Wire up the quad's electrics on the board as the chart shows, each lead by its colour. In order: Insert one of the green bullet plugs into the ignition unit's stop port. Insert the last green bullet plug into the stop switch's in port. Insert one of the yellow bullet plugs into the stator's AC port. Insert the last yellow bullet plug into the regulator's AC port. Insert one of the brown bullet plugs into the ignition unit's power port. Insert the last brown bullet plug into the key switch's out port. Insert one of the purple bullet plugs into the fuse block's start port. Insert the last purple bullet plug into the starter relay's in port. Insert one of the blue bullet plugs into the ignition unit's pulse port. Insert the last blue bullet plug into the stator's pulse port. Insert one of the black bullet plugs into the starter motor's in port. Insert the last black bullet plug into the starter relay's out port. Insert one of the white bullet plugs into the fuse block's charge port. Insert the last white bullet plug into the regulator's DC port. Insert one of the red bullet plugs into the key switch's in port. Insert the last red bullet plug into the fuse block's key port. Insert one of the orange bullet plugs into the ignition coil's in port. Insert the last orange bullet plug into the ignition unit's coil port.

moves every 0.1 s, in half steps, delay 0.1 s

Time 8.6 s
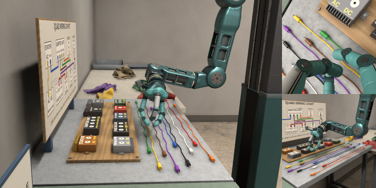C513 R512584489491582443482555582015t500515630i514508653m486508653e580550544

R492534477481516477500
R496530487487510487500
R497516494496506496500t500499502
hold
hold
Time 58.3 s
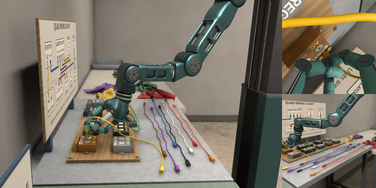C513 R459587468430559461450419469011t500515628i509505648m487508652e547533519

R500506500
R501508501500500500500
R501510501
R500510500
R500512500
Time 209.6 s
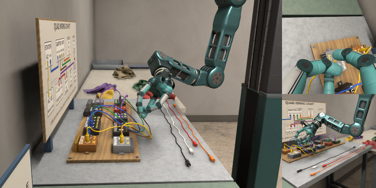C513 R506570470455566439420501560014t500515631i514508652m486508652e577549540

R551528487484520452500
R551526487485520450500
R551524487487520452500
R550524488487520452500
R551524489488518450500t500500501
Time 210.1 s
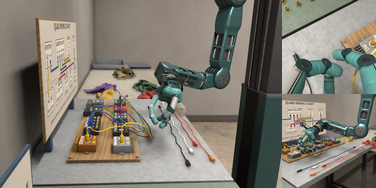C513 R520577467474573436442541570014t500515630i514508652m486508652e584550543

R552524491489518452500
R552522491489518452500t500500501
R550524494491518453500t500500501
R544528494492516457500t500499502
R534538495493512467500
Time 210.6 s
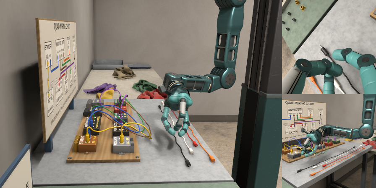C513 R534583464496573432478566572014t500515631i514508652m486508652e591550546

R524542496496508476500t500499502
R513528499497504489500t500500501
R503510500499502496500t500501497
hold
hold
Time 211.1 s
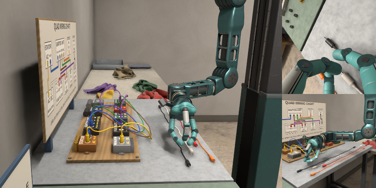C513 R540590463505571429495571570014t500514633i514508652m486508652e594550547

R500498500t500500499
hold
R500508483500498500500
R501520460500496500500
R501532449500494500500
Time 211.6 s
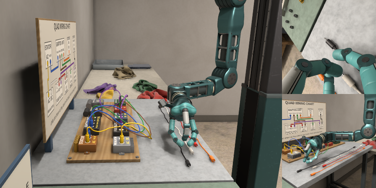C513 R540591462505571429495571570014t500515630i514508652m486508652e593550547

R501538452t500500501
R501536466500496500500
R500528480t500500501
R500520492t500500501
R501516499t500499502
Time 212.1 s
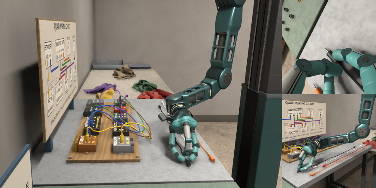C513 R540600452508571430493571570014t500515631i514508652m486508652e585550542

R500510500
Rt500499502
Rt500500501i500500501m500500501
Rt500501497
Rm500500501
Ri495497501m504497501
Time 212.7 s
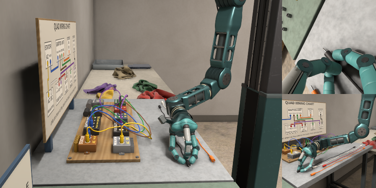C513 R540601452508571430493571570014t500514633i514508653m486508653e584550541

Rt500500499i480488487m520488487
hold
Ri482490487m518490487
Ri483491488m517491488
Rm517491489
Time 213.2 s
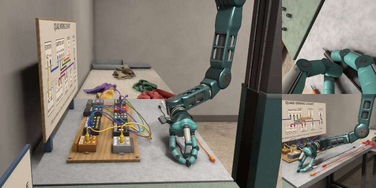C513 R540601452508571430493571570010t500515630i511507652m489506652e584550541

Rt500500501i483491489m516491490
Ri483491489
hold
hold
R497476508500500503500
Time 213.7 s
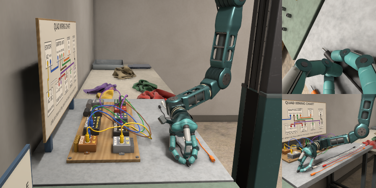C513 R540601452508571430493571570010t500515631i511507652m489506651e584550541

R494452520500502506500
R485430539503504514500
R474422556505506526500
R459428567508508540500
R452444571511508548500
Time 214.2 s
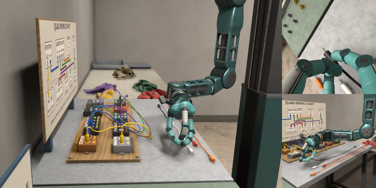C513 R535587461495573431485568572010t500515631i511507652m489506651e591550546

R448454570512510553500
R445458570513510554500
R444458571516510551500
R439458575519510551500
R435460580523510550500
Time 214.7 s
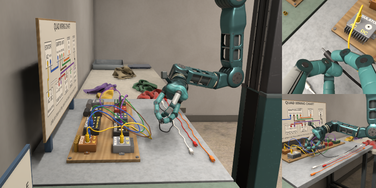C513 R520574480456569442465546581010t500515631i511507652m489506651e601550549

R429464582528510549500
R424470585530510546500
R418474591533508543500
R415480596536506537500
R415486599539506532500
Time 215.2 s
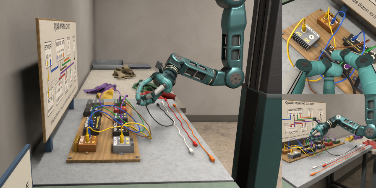C513 R502566501428558461459512591010t500515631i511507652m489506651e600550547

R419492601543504525500
R422496603545502520500
R425496606545502515500
R428496609547502511500
R432494611548500506500
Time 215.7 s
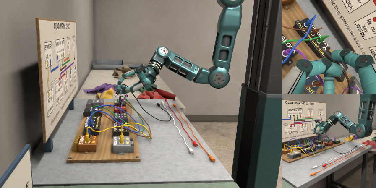C513 R479564531415550485463465586010t500514631i511507652m489506651e585550546

R435494614548498501500
R440494616548498498500
R442494618548498495500
R447494618548496492500
R449494619550496488500
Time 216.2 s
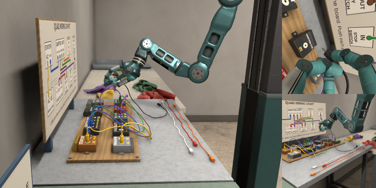C513 R463562562415553504461432562010t500515631i511507652m489506651e566546553

R451496622550496485500
R453502621547496482500
R459524613541494479500
R465550598536494477500
R476574562522496476500
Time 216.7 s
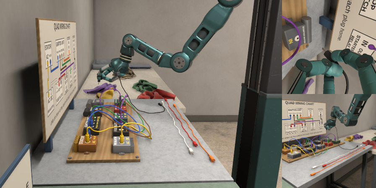C513 R451565593423559522447420529010t500515631i511507652m489506651e547536562

R487584529507500479500
R493576507499502484500
R497556500497500489500
R500530497
R501510499
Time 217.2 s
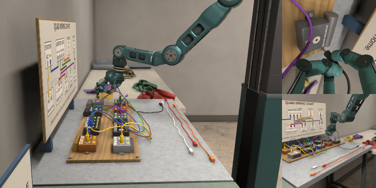C513 R448582600432569525436427524010t500515631i512507652m489506651e538529566

hold
hold
hold
R499508499
R499516499
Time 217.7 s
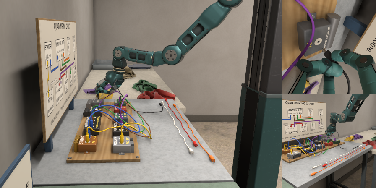C513 R448583599432569524435428524011t500515631i512507652m489506651e538529566

R500516500
R500510500
R500506497
R500502494
R502500493
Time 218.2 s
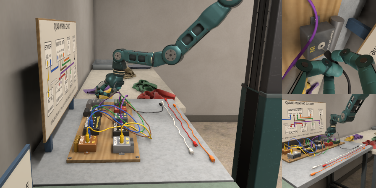C513 R448587599432569524435428524011t500515631i512507652m489506651e538529566

R502500493
hold
hold
hold
hold
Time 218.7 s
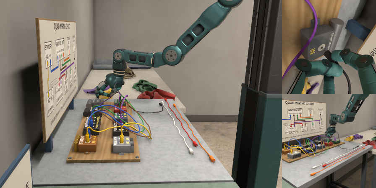C513 R448587598432569524435428524011t500515631i512507652m489506651e538529565

hold
R500502500
R500506500
R500510500
R499510499
R500512500
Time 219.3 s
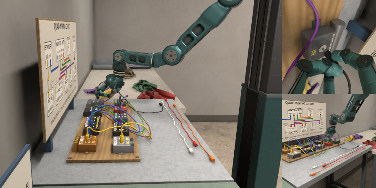C513 R448588598432569524435428524010t500515631i511507652m489506651e538529565

R501514499
R501514499
hold
hold
R501514499
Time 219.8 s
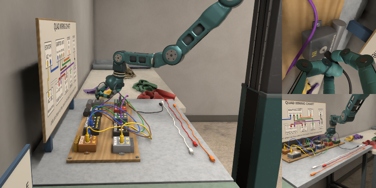C513 R448588598431568525436427524011t500515631i511507651m489506651e538529565

hold
R501512499
R501510499
hold
hold
Rt500499502i505503500m492505500
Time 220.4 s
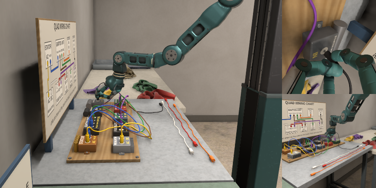C513 R448589598431568525436427524011t500515631i511507651m489506651e538529565

Rt500500499i508505499m490506498
Ri510506499m490506498
Ri505503501m495503500
Rt500500499i499499501m502499502
Ri496498502m505497503
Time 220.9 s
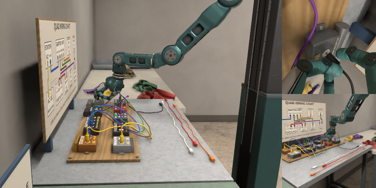C513 R448591598432569524435428524024t500515630i520512651m479512650e538529565

Ri496498501
hold
Rt500500501
hold
Rt500500501
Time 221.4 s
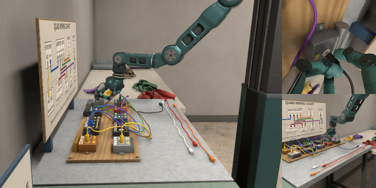C513 R448590598432569524435428524018t500515630i516509652m484509653e538529565

Rt500500501
R500498500t500499502
R500488500
R497478500501500501500t500499502
R496478501
R494480503
R494486503t500501498
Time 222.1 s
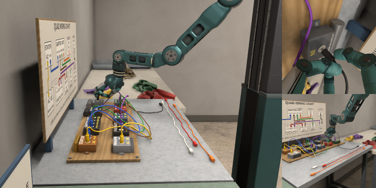C513 R448587598432569525436427524017t500514633i516509652m484509652e538529565

R496492501t500501497
hold
hold
Rt500500499
hold
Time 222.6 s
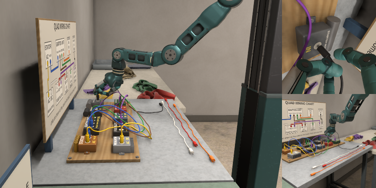C513 R447585598432569525436427524017t500515630i516509652m484509652e537529565

Ri491495500m509495500
Rt500500501i483490492m517490492
Ri484491491m516491491
Ri485491489m515491489
Rt500499502i481489486m519489486
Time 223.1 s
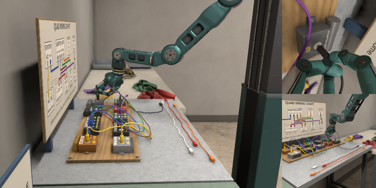C513 R447585598432569525436427524006t500515630i508505650m492505651e537529565

Ri481489485m519489485
hold
Rt500499503i481489486m519489486
hold
hold
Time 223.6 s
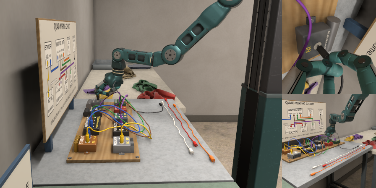C513 R447585598432569525436427524006t500515632i508504650m492505650e537529565

hold
hold
hold
hold
R503498500
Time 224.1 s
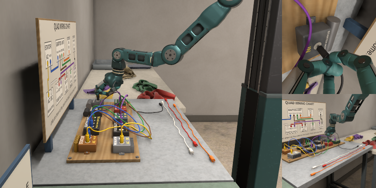C513 R447585598431568525436427524006t500515632i508504650m492505650e537529565

hold
hold
hold
R500502500
R497506500
R497512500
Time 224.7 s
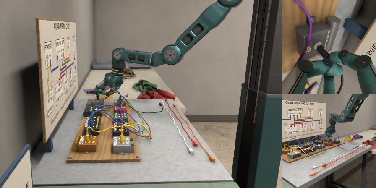C513 R447585598431568525436427524006t500516632i508504650m492505650e537529566

R499520499500500500500
R500526500
R501530499
R504536499
R504540499
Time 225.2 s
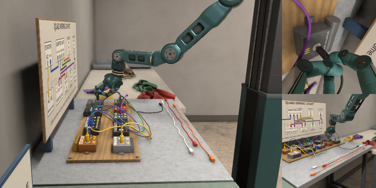C513 R446586599430567525437426523006t500516632i508504650m492505650e536527566

R506538497
R504526499
R506510497
R504494499
R503494500
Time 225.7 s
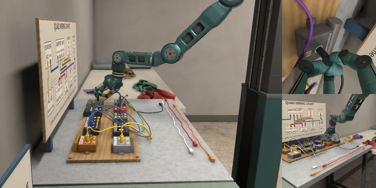C513 R446587599430567525437426523006t500516632i508505649m492504649e536528566

hold
R504496499
hold
hold
Rt500499500i498499497m502499497
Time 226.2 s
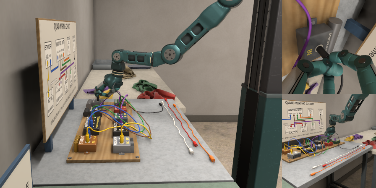C513 R446587599431568525436427524006t500516632i508505650m492505650e537528566

Ri510506499m490506499
hold
Rt500499501i510506498m490506498
Rt500499502i503502502m497502502
Ri498499504m502499504
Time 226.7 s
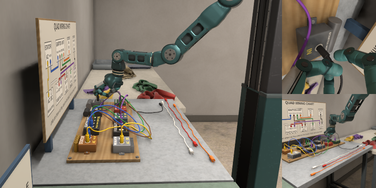C513 R447586599431568525436427524019t500515632i517510648m483510648e537528566

Rt500499501i495497503m505497503
Rt500500498i496498502m504498502
hold
Rt500500498
hold
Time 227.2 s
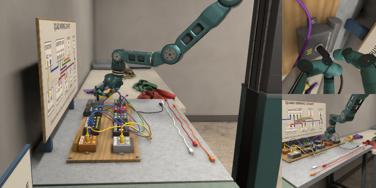C513 R447587599431568525436427524015t500515631i514508652m486508652e537528566

hold
hold
hold
R497500500
hold
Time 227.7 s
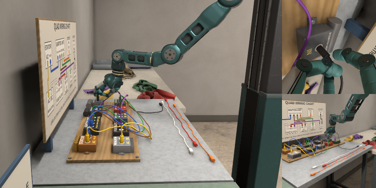C513 R447587599431568525436427524015t500515630i514508652m486508652e537528566

Rt500500501
hold
Rt500500502
Rt500499502
Rt500499502
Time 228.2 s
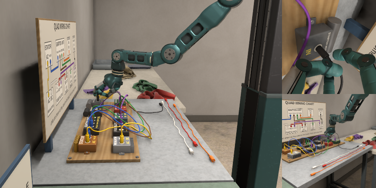C513 R446587599431568525436427524015t500515631i514508652m486508652e536528566

Rt500499502
R503500500t500499501
R514486495t500500498
R531468489
R554448481501500504500
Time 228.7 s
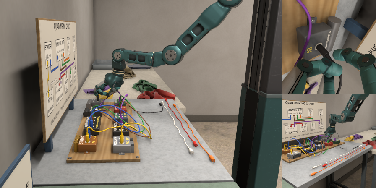C513 R448585598431568525436427524015t500515631i514508652m486508652e538529565

R573432474506500509500t500500499
R587428474514494509500
R591432479525488506500
R578456491535482496500
R559480504541478485500t500500501
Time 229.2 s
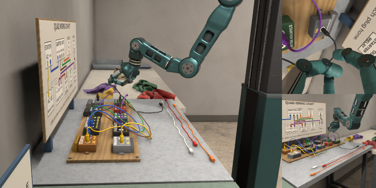C513 R468568592426561529439422510015t500515630i514508652m486508652e556542558

R545498512543476478500
R539504515544476477500t500500501
R538502516543476475500t500500501
R542500515541474474500t500499501
R542500515540474472500t500499502
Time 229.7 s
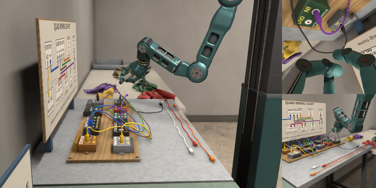C513 R480567596432563537427439468015t500515631i514508652m486508652e565546553

R542500515539476471500
R542500515537476469500t500499502
R545504515536474468500t500500501
R546510513534474467500t500501497
R549514513533476465500
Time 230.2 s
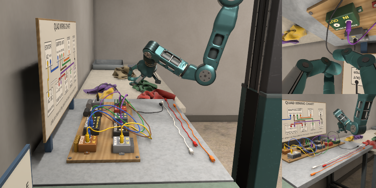C513 R492568600440567543427476436014t500514634i514508652m486508652e573548550

R549518513532476464500
R549522513530476462500t500500499
R551524512529476461500
R552526511527476459500
R552526511526476458500
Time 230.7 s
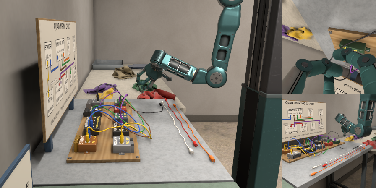C513 R505573604454573551443519420015t500515630i514508652m486508652e584550547

R554524509526476458500
R554522509526476458500t500500501
R552520508525478457500
R552518508522478456500t500500501
R551516506522478456500t500500501
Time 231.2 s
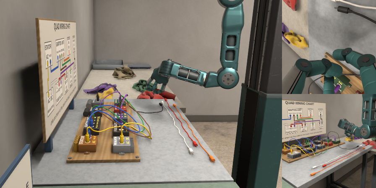C513 R519579606471575559475554420015t500515631i514508652m486508652e595550545

R551518506522478459500t500499502
R547522505520480461500
R540532503516482468500t500499502
R528540500512484478500t500500501
R517532500507490487500t500501497
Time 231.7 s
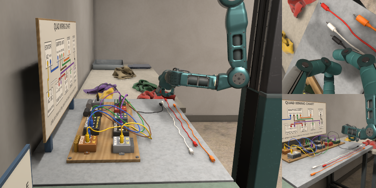C513 R532585608484572568510570429014t500513634i514508652m486508652e606549543

R506514500
hold
Rt500500499
R500500503
R495510521
R492522541500498500500
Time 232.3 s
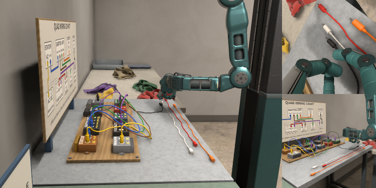C513 R533588608485571569515571431015t500515630i514508652m486508652e608548542

R489532549500496500500
R491538545500496500500t500500501
R492534532
R497528517t500500501
R498520507t500500501
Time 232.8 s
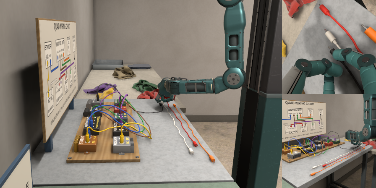C513 R531596619484571569516571431015t500515631i514508652m486508652e601550541

R499516501t500499502
R493510498
R485504496t500499502
R480500494t500500501
R480498494t500501497
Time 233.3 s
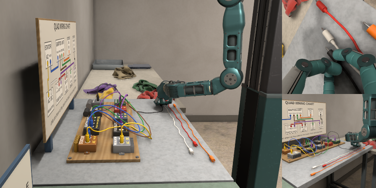C513 R529600619484571569516571431014t500514633i514508652m486508652e599550542

R485500496i499500501
R489500497
R497502500t500500499i499499501
R504504501
R507510502i500500499
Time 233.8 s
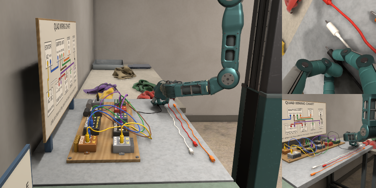C513 R526600618484571569516571431014t500515630i513508653m486508652e597550544

R504512501
R501508501i501501498
R500504500t500500501i502501499
Ri502501500m500500501
Rt500500501i502501501
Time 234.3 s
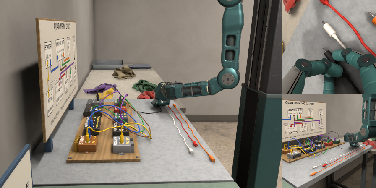C513 R527601618483571569516571431014t500515630i514508651m487508652e597550543

Ri493496501m508496500
Rt500499502i481489489m520488487
Ri482490488
Rt500499502i484491488m518491487
Ri484492489m516491488
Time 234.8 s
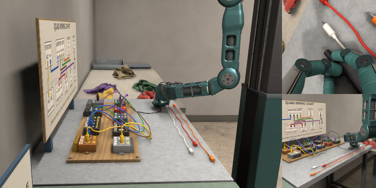C513 R527601618483571569516571431010t500514633i512507652m490506652e597550543

Rt500501498m516492489
Rt500501497m516492490
Rt500501497m516492490
Rm516492490
hold
